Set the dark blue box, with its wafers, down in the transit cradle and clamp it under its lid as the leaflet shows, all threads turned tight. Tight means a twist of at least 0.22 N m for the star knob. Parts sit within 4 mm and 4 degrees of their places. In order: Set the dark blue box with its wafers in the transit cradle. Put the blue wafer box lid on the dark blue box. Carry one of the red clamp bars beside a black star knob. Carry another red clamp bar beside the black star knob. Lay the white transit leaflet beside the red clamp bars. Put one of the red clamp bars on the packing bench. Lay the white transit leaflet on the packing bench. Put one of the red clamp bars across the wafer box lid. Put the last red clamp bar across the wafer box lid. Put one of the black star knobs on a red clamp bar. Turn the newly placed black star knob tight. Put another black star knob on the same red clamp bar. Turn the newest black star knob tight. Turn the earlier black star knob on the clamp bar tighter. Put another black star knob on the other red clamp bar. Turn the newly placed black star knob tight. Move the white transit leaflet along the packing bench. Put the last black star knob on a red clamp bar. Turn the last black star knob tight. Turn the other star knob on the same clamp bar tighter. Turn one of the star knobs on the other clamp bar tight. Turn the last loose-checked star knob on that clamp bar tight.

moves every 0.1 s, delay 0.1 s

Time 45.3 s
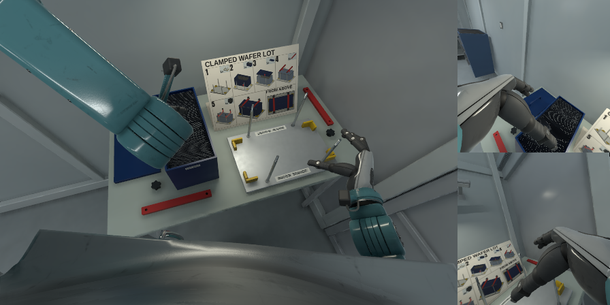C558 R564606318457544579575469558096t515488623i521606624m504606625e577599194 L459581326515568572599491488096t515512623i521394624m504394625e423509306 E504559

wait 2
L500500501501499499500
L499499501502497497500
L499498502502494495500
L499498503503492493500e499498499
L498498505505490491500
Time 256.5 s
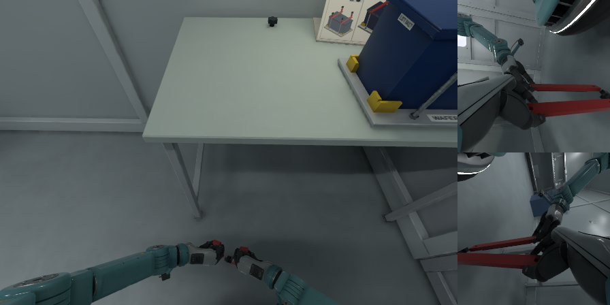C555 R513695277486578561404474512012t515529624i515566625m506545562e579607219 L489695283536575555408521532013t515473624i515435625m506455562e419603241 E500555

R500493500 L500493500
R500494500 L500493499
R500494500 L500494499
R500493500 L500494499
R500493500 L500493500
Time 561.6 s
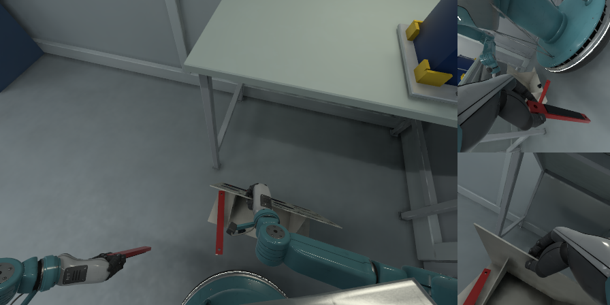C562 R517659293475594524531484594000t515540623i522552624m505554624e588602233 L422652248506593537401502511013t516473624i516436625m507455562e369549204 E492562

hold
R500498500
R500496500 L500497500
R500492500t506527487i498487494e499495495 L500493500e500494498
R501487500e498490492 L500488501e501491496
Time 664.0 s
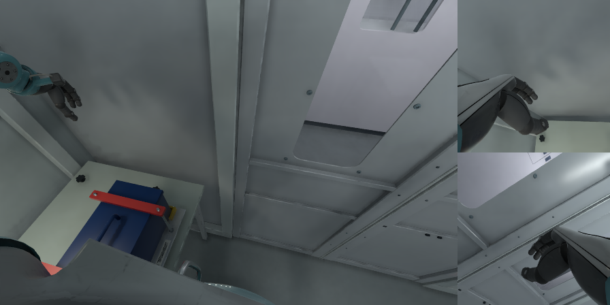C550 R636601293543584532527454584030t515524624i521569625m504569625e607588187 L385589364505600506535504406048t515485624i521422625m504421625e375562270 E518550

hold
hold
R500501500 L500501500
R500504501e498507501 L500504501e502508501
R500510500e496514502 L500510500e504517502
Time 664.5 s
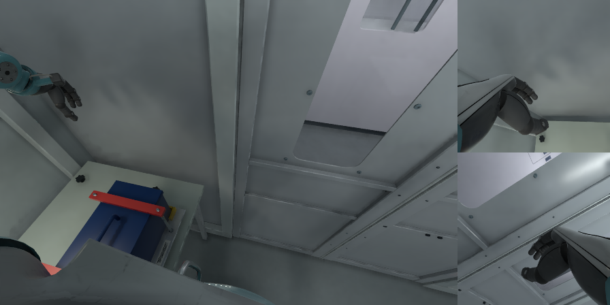C550 R636601293543584532527454584030t515524624i521569625m504569625e607588186 L385589364505600506535504406048t515485624i521422625m504421625e375562270 E518550

R500515500e495521502 L500515500e505525503
R500519500e495524502 L500519500e505529503
R500524500e494527502 L500524500e505531502
R500528500e493528502 L500529501e505533502
R500528500e494527502 L500528501e505532502
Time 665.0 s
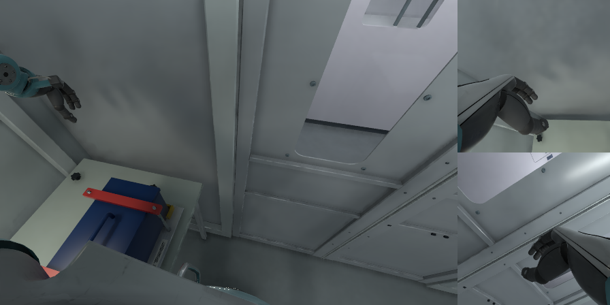C550 R636602292543584532527454584030t515524624i521569625m504569625e603593185 L385590362505600506535504406048t515485624i521422625m504421625e377569269 E518550

R500524500e496525502 L500524500e504529502
R500521501e498523502 L500521500e503527502
R500522500e498523502 L500521500e503526503
R500522500e497524502 L500522500e503527503
R500522500e497524502 L500523500e504527503
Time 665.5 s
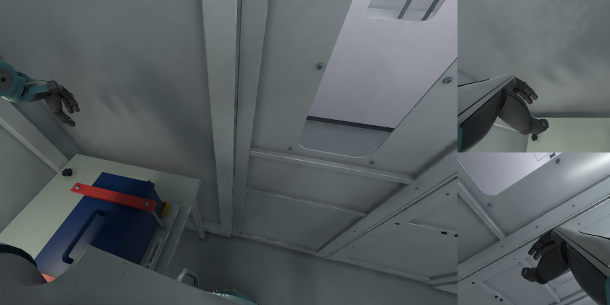C550 R635603289543584532527454584030t515524624i521569625m504569625e601592183 L384591360505600506535504406048t515485624i521422625m504421625e378571267 E518550

R500521500499500500500e499522502 L500521500e503526503
R500521500e499522501 L500521500e503526503
R500522500e498523501 L500521500e503526503
R500522500e497523501 L500522500499500500500e503526503
R500521500e497522501 L500521500e504526503
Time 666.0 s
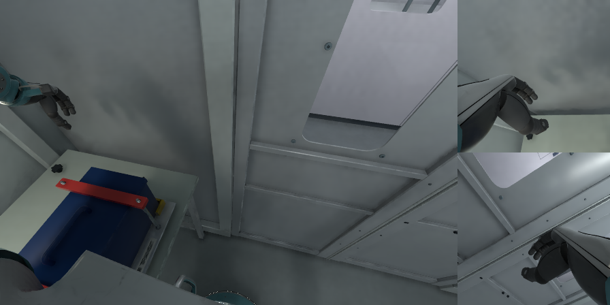C550 R634603285543585532528455585030t515524624i521569625m504569625e598594180 L383591356505600506535504406048t515485624i521422625m504421625e379575265 E518550

R500521500e497522501 L500521500e504526502
R500522500e497522500 L500522500e504527502
R500521500e497522500 L500521500e504526502
R500520500e496522501 L500520500e504526502
R500520500e496522501 L500520500e504526502
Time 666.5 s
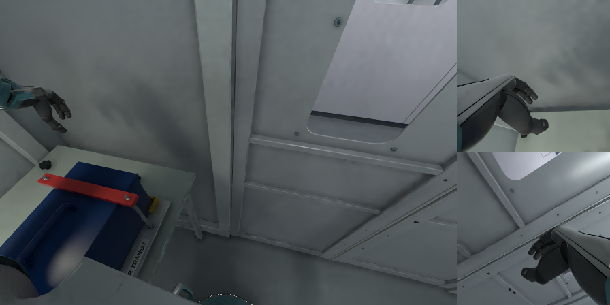C550 R633603282543585532527455585030t515524624i521569625m504569625e596593177 L382591353505600505535503406048t515485624i521422625m504421625e380576262 E518550

R500517500e498521501 L500517500e504526503
R500512500501500500500e500519501 L500512500e503523505
R500506500e499512501 L500506500501500500500e503516503
Re498505501 Le502507501
L500500499
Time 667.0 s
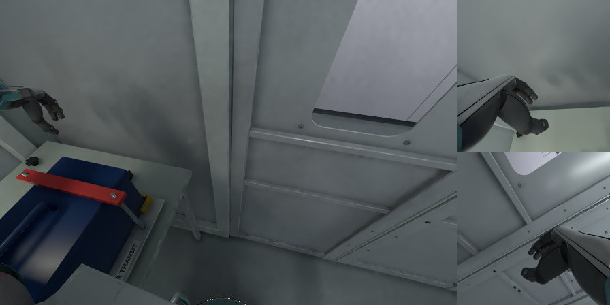C550 R631600278543585532528454584030t515524624i521569625m504569625e593593174 L380588349505600506535504406048t515485624i521422625m504421625e380577260 E518550

hold
hold
hold
Le497496498
Le490487494
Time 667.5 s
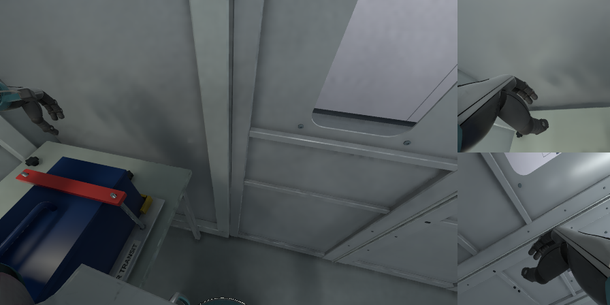C550 R632600278543584532528454584030t515524624i521569625m504569625e593593174 L381588349505600506535504406048t515485624i521422625m504421625e381578260 E518550

L499500500e485479490
Le485477490
Le486476491
Le488477492
Le489476493
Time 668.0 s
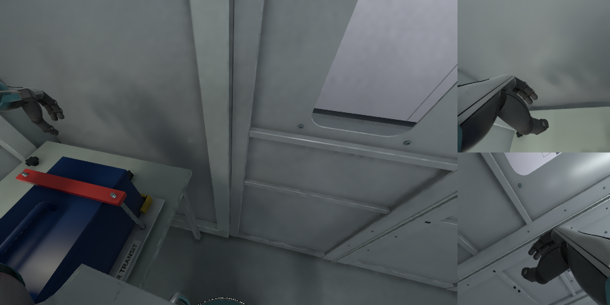C550 R632600278543584532528454584030t515524624i521569625m504569625e593593174 L380588349505600506535504406048t515485624i521422625m504421625e374568256 E518550

Le491478494
Le493482496
hold
hold
hold
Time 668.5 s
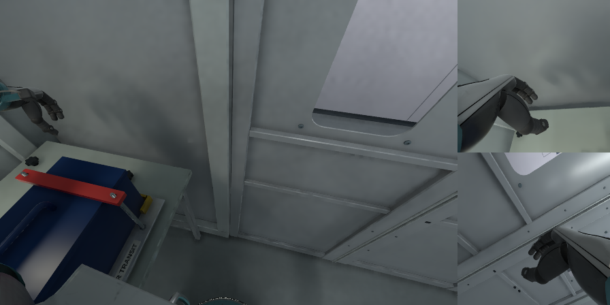C550 R631600278543584532528454584030t515524624i521569625m504569625e593593174 L380588349505600506535504406048t515485624i521422625m504421625e370558253 E518550

hold
E502499
E517493
E545480
E579466
E605454
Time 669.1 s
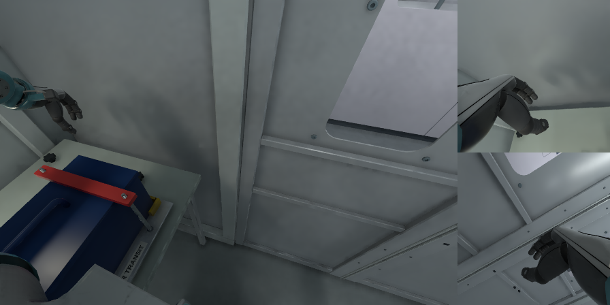C546 R638601256547584525540454579030t515524624i521569625m504569625e583595159 L401590365506600505520504402048t515485624i521422625m504421625e376560273 E527546

E615450
E606454
E578466
hold
hold
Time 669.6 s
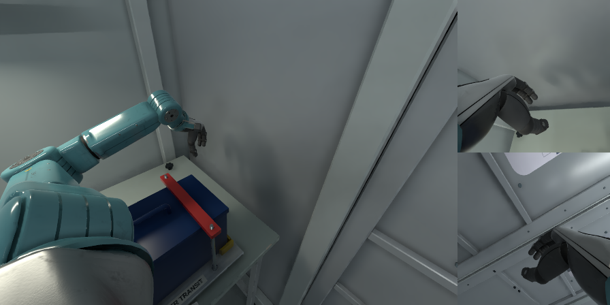C534 R635606186554584500573454551030t515524624i521569625m504569625e542600126 L476595393508600502472504404048t515485624i521422625m504421625e411565323 E555534

hold
hold
hold
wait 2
L500489500
L501477500
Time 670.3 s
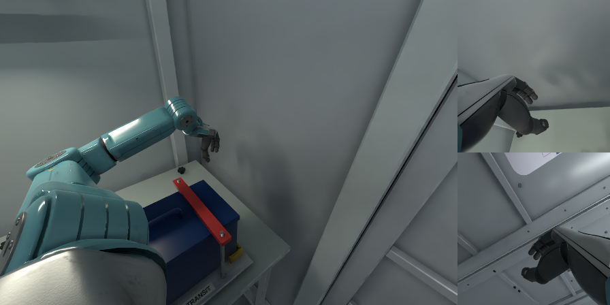C533 R633607181553584498575454548030t515524624i521569625m504569625e538600124 L483595394508600501468504405048t515485624i521422625m504421625e415565327 E557533

L502467500
L502462500500499500500
L502459500
L502459500500499500500
L501458501499498500500
